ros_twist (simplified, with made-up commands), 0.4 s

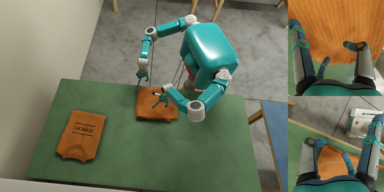R 476 -59 83, -1 0 -100, -77 64 1, 50, tips 0 -32 123, 94 0 111, 0 32 123, -94 0 110. L 375 197 86, 1 0 -100, 26 -97 0, 51, tips 0 32 123, 93 0 112, 0 -32 123, -96 0 108. Base. Camera 718 744 1353, -15 -45 -88, -97 25 3

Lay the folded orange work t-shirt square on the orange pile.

right_twist: {linear: {x: 0.001, y: -0.001, z: -0.029}, angular: {x: 0.00, y: 0.00, z: 0.00}}
right_gripper: {position: 0.049}
right_thumb: {thumb_x: 0.000, thumb_y: 0.000, thumb_z: 0.000}
right_index: {index_x: 0.000, index_y: 0.000, index_z: 0.000}
right_middle: {middle_x: 0.000, middle_y: 0.000, middle_z: 0.000}
right_ring: {ring_x: 0.000, ring_y: 0.000, ring_z: 0.000}
left_twist: {linear: {x: 0.000, y: 0.001, z: -0.030}, angular: {x: 0.00, y: 0.00, z: 0.00}}
left_gripper: {position: 0.051}
left_thumb: {thumb_x: 0.000, thumb_y: 0.000, thumb_z: 0.000}
left_index: {index_x: 0.000, index_y: 0.000, index_z: 0.000}
left_middle: {middle_x: 0.000, middle_y: 0.000, middle_z: 0.000}
left_ring: {ring_x: 0.000, ring_y: 0.000, ring_z: 0.000}
cmd_vel: {linear: {x: -0.002, y: 0.000}, angular: {z: 0.000}}
